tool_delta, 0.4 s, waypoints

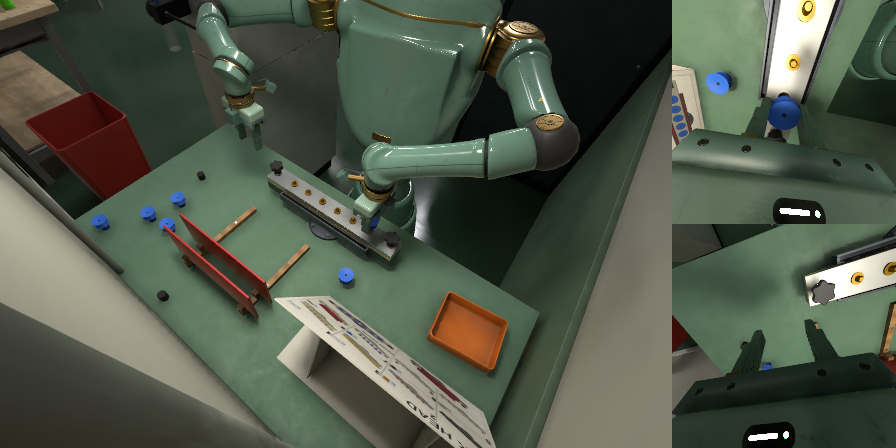R -226 627 735, -1 100 0, 75 0 -66, 56. L 104 690 499, -1 100 0, 62 1 78, 36. Base. Camera 1657, 2 81 58, 100 -2 0

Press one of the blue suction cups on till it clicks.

R500500500 L500500511500500500464 B500500500
